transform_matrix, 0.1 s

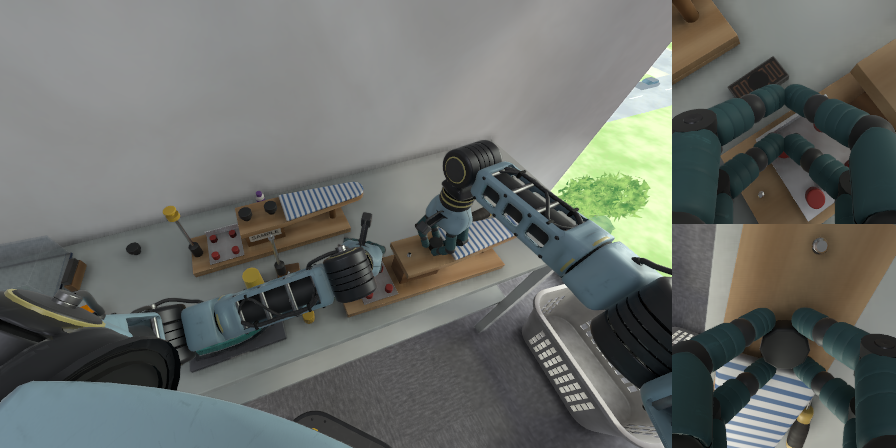R 552 -30 930, -1 -1 -100, 49 87 -1, 9, tips 18 -13 132, 19 13 131, -19 14 131, -19 -13 131. L 476 112 914, 67 8 -74, 12 -99 0, 0, tips 19 7 130, 19 -6 130, -19 -6 130, -19 7 130. Base. Head 23 52. Camera 123 30 1469, 57 24 -79, 39 -92 0
right matrix: -0.870 0.493 -0.011 0.552 0.493 0.870 -0.010 -0.030 0.004 -0.014 -1.000 0.930; gripper: 0.009; thumb: 0.018 -0.013 0.132; index: 0.019 0.013 0.131; middle: -0.019 0.014 0.131; ring: -0.019 -0.013 0.131
left matrix: 0.729 0.125 0.673 0.476 0.094 -0.992 0.082 0.112 0.678 0.004 -0.735 0.914; gripper: 0.000; thumb: 0.019 0.007 0.130; index: 0.019 -0.006 0.130; middle: -0.019 -0.006 0.130; ring: -0.019 0.007 0.130
base: 0.000 0.000 0.000
head: 0.401 0.902

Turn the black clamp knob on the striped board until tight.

right matrix: -0.451 0.893 -0.015 0.553 0.893 0.451 -0.008 -0.030 0.000 -0.016 -1.000 0.929; gripper: 0.013; thumb: 0.018 -0.012 0.130; middle: -0.019 0.011 0.131; ring: -0.019 -0.011 0.131
left matrix: 0.729 0.125 0.673 0.476 0.093 -0.992 0.083 0.112 0.678 0.002 -0.735 0.914; thumb: 0.019 0.005 0.129; index: 0.019 -0.002 0.129; middle: -0.019 -0.003 0.129; ring: -0.019 0.003 0.129
